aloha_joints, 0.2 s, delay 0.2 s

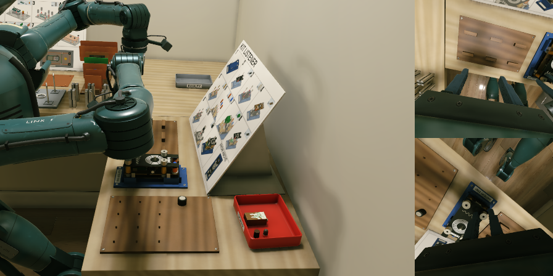R joints 97 2 -89 99 -83 89 47, 342 82 63, 1 0 -100, -77 64 0, 21. L joints 119 70 -100 124 108 -99 54, 347 285 131, 0 0 -100, -2 -100 0, 68. Torso joints 282. Base. Camera 409 -849 584, 12 88 -46, 99 -9 7
[2.069, 1.225, -1.740, 2.167, 1.879, -1.726, 0.937, 0.62, 1.698, 0.032, -1.562, 1.727, -1.450, 1.561, 0.820, 0.19, 0.282, 0.000, 0.000, 0.000]

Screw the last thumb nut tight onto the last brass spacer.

[2.069, 1.225, -1.740, 2.167, 1.879, -1.726, 0.937, 0.62, 1.663, 0.034, -1.529, 1.724, -1.473, 1.594, -0.160, 0.19, 0.282, 0.000, 0.000, 0.000]
